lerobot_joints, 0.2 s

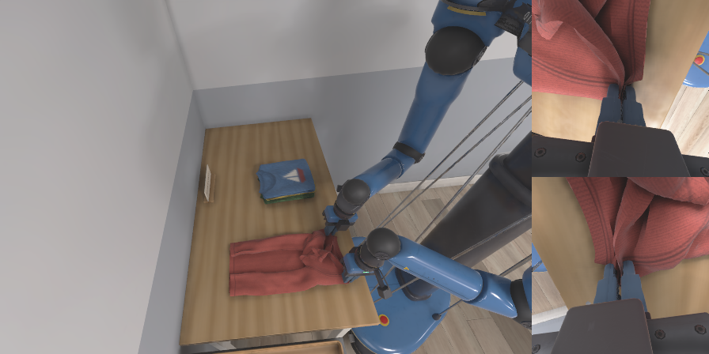R joints -34 -14 120 -7 -96 -56, 344 -68 17, 21 0 -98, 98 -2 21, 8. L joints -30 -18 123 -6 -95 -62, 333 95 17, 21 0 -98, -98 1 -21, 6. Torso joints 661. Base. Camera 563 336 815, -2 -65 -76, -99 11 -6
{"right_j1.pos": -34.2, "right_j2.pos": -13.9, "right_j3.pos": 119.7, "right_j4.pos": -6.8, "right_j5.pos": -96.0, "right_j6.pos": -55.9, "right_grip.pos": 9, "left_j1.pos": -30.1, "left_j2.pos": -17.9, "left_j3.pos": 123.0, "left_j4.pos": -5.9, "left_j5.pos": -94.9, "left_j6.pos": -61.6, "left_grip.pos": 7, "t1.pos": 661.1, "forward.pos": 0.0, "left.pos": 0.0, "turn_left.pos": 0.0}

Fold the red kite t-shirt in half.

{"right_j1.pos": -37.1, "right_j2.pos": -16.3, "right_j3.pos": 122.8, "right_j4.pos": -8.5, "right_j5.pos": -95.8, "right_j6.pos": -53.9, "right_grip.pos": 9, "left_j1.pos": -32.4, "left_j2.pos": -20.0, "left_j3.pos": 125.5, "left_j4.pos": -7.3, "left_j5.pos": -94.2, "left_j6.pos": -59.5, "left_grip.pos": 8, "t1.pos": 661.0, "forward.pos": 0.0, "left.pos": 0.0, "turn_left.pos": 0.0}
